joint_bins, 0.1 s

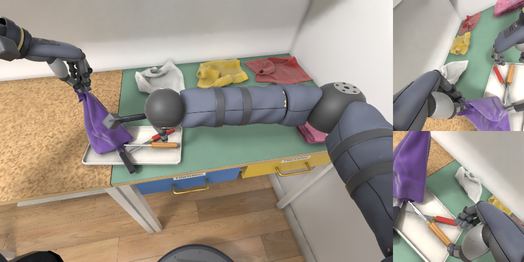R joints 82 4 -89 105 -136 87 -98, 456 133 907, 2 1 -100, 94 33 2, 40, tips 15 19 124, 21 74 126, 4 74 126, -12 75 121, -28 77 109. L joints 116 80 -103 112 101 -62 -3, 486 327 1032, 1 -1 -100, -82 58 -1, 0, tips 14 -40 125, 19 -52 126, 4 -51 125, -12 -47 122, -28 -49 109. Torso joints 639. Base. Head 5 52. Camera 125 7 1343, 61 5 -79, 9 -100 0

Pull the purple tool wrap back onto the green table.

128 128 128 128 128 128 128 106 128 128 128 128 128 128 128 128 128 128 128 128 128 128 128 128 128 128 128 128 128 128 0 128 128 128 128 128 128 128 128 128 128 128 128 128 128 128 128 128 128 128 128 128
